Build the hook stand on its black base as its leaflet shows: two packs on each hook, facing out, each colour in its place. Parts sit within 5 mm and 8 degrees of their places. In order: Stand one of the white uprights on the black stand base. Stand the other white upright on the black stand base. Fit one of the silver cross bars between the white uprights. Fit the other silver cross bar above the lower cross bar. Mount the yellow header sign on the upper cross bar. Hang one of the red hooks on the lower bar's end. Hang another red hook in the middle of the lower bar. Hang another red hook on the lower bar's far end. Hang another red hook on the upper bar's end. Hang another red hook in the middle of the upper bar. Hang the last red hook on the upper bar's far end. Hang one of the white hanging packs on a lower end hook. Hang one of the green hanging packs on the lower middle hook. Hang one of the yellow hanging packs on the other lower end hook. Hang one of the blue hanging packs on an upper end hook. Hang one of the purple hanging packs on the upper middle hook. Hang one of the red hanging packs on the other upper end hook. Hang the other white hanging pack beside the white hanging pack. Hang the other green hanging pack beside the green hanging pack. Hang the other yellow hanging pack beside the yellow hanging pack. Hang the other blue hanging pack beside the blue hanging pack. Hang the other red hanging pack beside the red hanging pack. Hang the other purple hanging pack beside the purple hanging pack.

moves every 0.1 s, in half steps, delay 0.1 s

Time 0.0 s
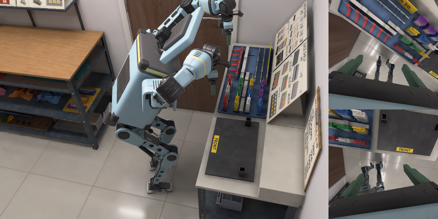C545 R531796579501600500508500400110e481744520 L565793679499600500508500400110e516761732

hold
R500496500 L500496500e506506501
R500486500e494484502 L498484501e514512502
R498472501e491468504 L498470501e518510501
R497458500e489458506 L498456501e518500497
R497448500499500498500e489454506 L499446498499500498500e514490489
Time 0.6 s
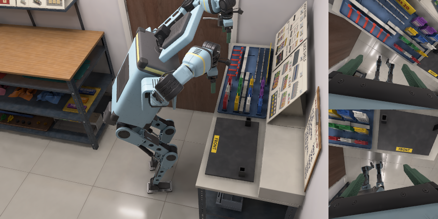C545 R531793579501600500508500400110e480741521 L565790679500600500507500400110e518763732

R500448500e491454504 L499448498e510482490
R500454500e492454503 L500454500e504474492
R500458500502500499500e492454503 L500460500e500466493
R500454500e491452504 L500456500502500499500e495458494
R499454498e492452506 L497454500e492456493
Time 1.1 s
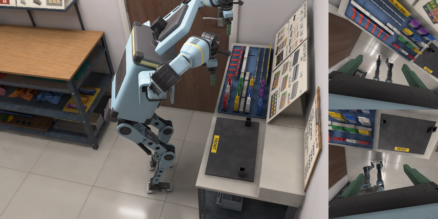C545 R531778579502600500508500400110e478728522 L565775678501600500507500400110e520757730

R497458500e494454505 L497456500e491456494
R498460501e494452505 L500460500e491458494
R500462500e495452506 L500462500e491460494
R502462499e495452506 L500462500e491460494
R500462500e495452506 L500462500e491462492
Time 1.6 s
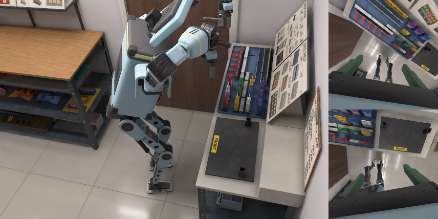C545 R530767579502600500508500400110e476716523 L564763678501600500507500400110e518745728

R501468502e498452507 L502470499e491466492
R503480500498500501500e502454506 L504482499500500503500e490470493
R506494501500500503500e506472505 L506498501
R504504499 L506508501
hold
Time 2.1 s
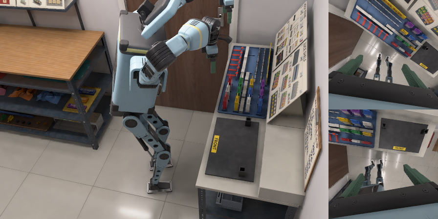C545 R531761579501600500508500400110e475704525 L565759678500600500507500400110e515737726

hold
hold
R498498501 L498496501500500500500
B500499497
B500498490
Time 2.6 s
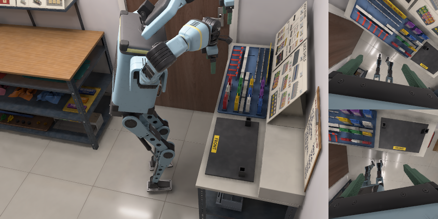C545 R531762579501600500508500400110e476704525 L565759679500600500507500400110e516737726

B500496479
L498498497 B499493469
B499491461
B499489452
B499488444
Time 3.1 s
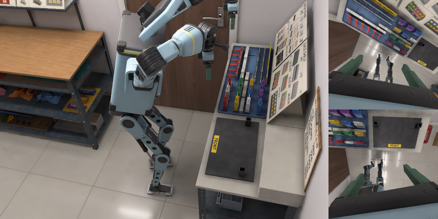C545 R525762566501600500497500400110e466704519 L569759662499600500497500400110e524737716

B499486437
B498485432
B498484427
B498483423
B498482420
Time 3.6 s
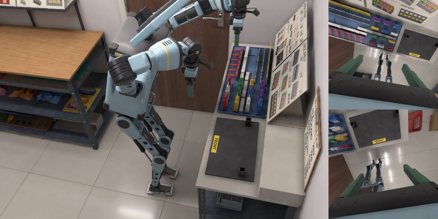C545 R504762539501600500472500404110e437704509 L571759620499600500472500404110e540737686

B498482420
B498482419
B497483420
B497483422
B498484425
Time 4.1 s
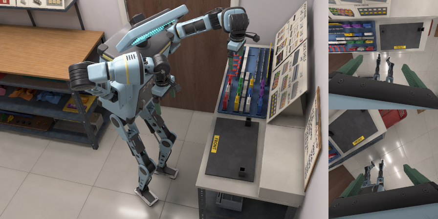C545 R475762516501600500448500415110e398704505 L561759576499600501447500415110e549737644

B499485429
B499486436
B499487443
B499489450
B499491457
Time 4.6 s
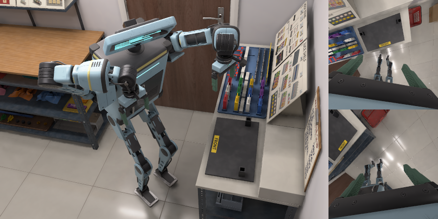C545 R440762502501600499426500432110e366704512 L540759537500600501426500433110e547737608

B499492467
B499494476
B500497486
hold
hold
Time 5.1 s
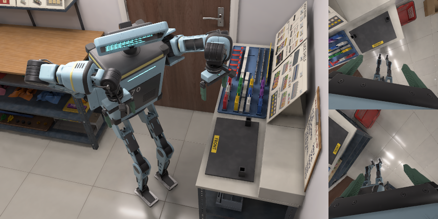C545 R427762500501600499420500440110e352704517 L529759524500600501420500440110e543737592

hold
hold
hold
L500500500
L506502501
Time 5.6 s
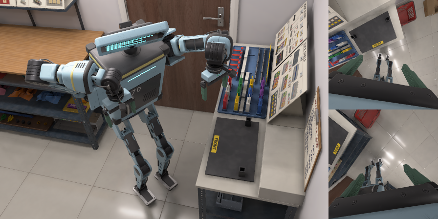C545 R427761500500600499420500440110e352704517 L530759525500600500420500440110e543737592

L515506504
L526512508499502498500
L538516511499504498500
L549522515499504498500
L561528521500506497500
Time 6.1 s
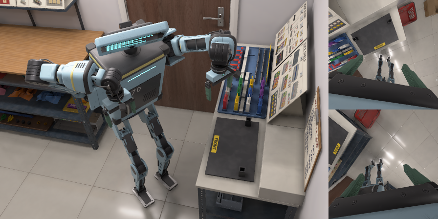C545 R427761500500600499420500440110e352704517 L536761527501600500419500442110e546739595

L575534529499506496500
L582540536501508494500e533520547
L588548543501510494500
L596552553502510493500
L601560564505510494500
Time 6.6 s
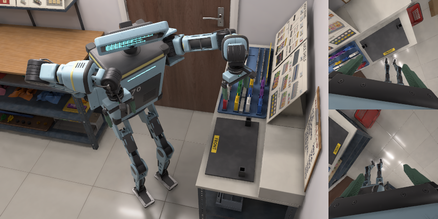C545 R427761500501600499420500440110e352704518 L557772536505600500415504448110e554745606

L604564574505512494500
L601568587507514492500
L601572599511514492500e524532587
L595574609512514493500
L590576622514516492500
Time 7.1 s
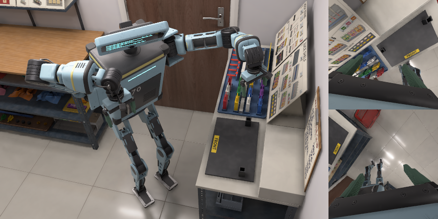C545 R427761500501600499420500440110e352704517 L584791560511599507410513459110e563756626

L582576631517518492500
L572574638519518495500
L564572647520520497500
L553568653523520497500
L540562655524520499500
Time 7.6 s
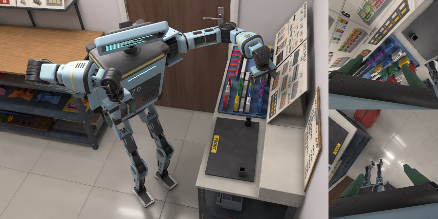C545 R428761500501600499420500440110e352704517 L604811597517596520405522479110e563765653

L530558658524520502500
L517550655524520502500
L508542650525520503500
L499536644525520506500
L492530639524518509500
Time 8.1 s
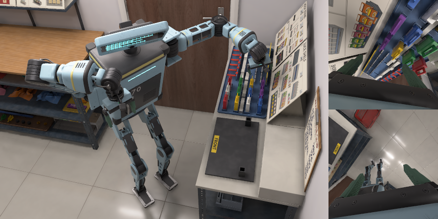C545 R427761500501600499420500440110e352704517 L608825639520590537402521503110e554769679

L486524631522516509500
L482518619522516509500e453498561
L479514609520514510500e456498551
L477510595517512509500e458496544
L477506583516512508500e462492536
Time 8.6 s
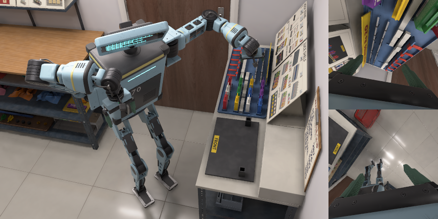C545 R427761500500600499420500440110e352704517 L603830672519584551403510521110e541769696

L479504569513510508500e467492530
L481500555510508507500e474494522
L484498542508506504500e479494519
L489502531508504504500e486496511
L495500516e494498505
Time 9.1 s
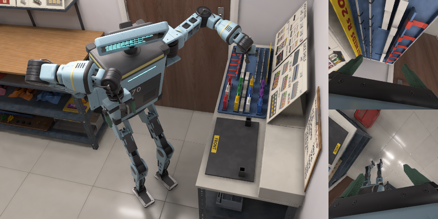C545 R427761500501600499420500440110e352704517 L598831687519579558404501529110e533767704

L498502507
hold
hold
hold
L509512521500500500460
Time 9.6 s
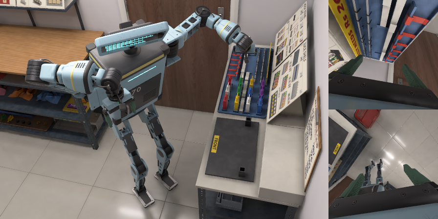C545 R427761500500600499420500440110e352704517 L598831689518579559405500530110e532766704

L517528545500500500460
L522540569500500500460
L526546578500500500460
L526542573500500500460e497506502
L520538560500500500460e500510500
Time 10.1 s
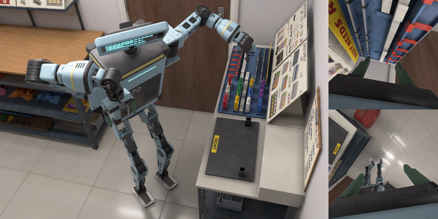C545 R427761500500600499420500440110e352704517 L602840704518579559404500529070e531766705

L517540549500500500463
L514544542
L511540532
L508530524
L504516512
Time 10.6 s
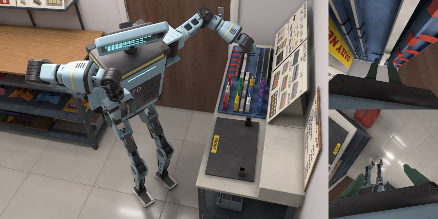C545 R427761500500600499420500440110e352704517 L606851716518579559404499529026e533768703

L501504504
hold
hold
L491506502498502501500
L484512502
L488514507500502503500
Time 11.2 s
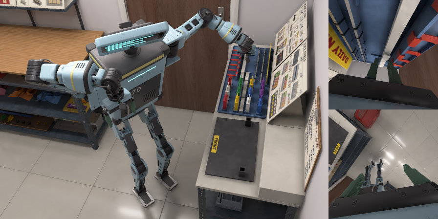C545 R428761500500600499420500440110e352704517 L605853717518579559405499530026e534768703

L498516511
L505522516
L506526518
L507528520
L507528520
